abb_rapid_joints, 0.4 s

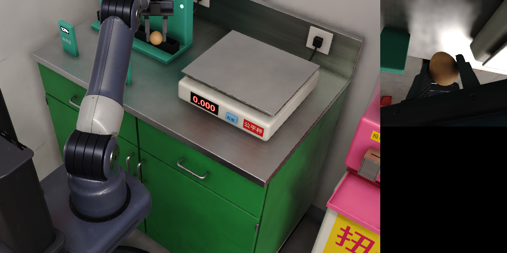R joints -25 59 31 -5 113 -15, 561 215 168, -32 -24 -92, 63 -78 -1, 41. Torso joints 493. Camera -428 -644 1049, 58 42 -70, 60 -80 2
MoveAbsJ [-25.2,58.6,31.5,-5.2,113.0,-14.9], vmax, fine, tool0;
g_MoveTo 40.9;
Set_torso [493.4];

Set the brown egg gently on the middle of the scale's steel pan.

MoveAbsJ [-18.1,57.1,31.4,-12.2,112.2,-32.9], vmax, fine, tool0;
g_MoveTo 38.5;
